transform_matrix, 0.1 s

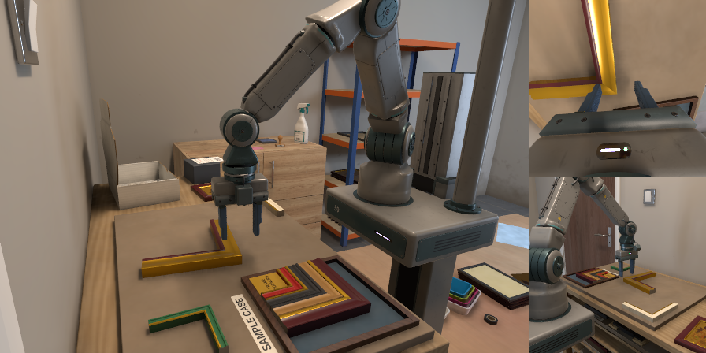R 525 76 79, -1 0 -100, -99 11 1, 60. Base. Camera 758 713 404, -39 -87 -28, -91 41 2
matrix: -0.111 -0.994 -0.010 0.525 -0.994 0.111 -0.002 0.076 0.004 0.010 -1.000 0.079; gripper: 0.060
base: 0.000 0.000 0.000

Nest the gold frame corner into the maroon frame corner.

matrix: -0.128 -0.992 -0.002 0.541 -0.992 0.128 -0.005 0.049 0.005 0.001 -1.000 0.079
